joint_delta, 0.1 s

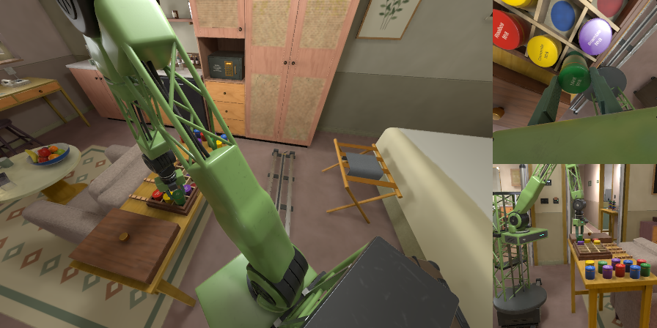R joints -16 31 137 -1 11 21, 574 143 92, 0 0 -100, -8 -100 0, 49. Torso joints 609. Base. Camera 6 147 754, 58 -42 -70, -59 -81 0

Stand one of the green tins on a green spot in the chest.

R500529508496463504491 B500500500
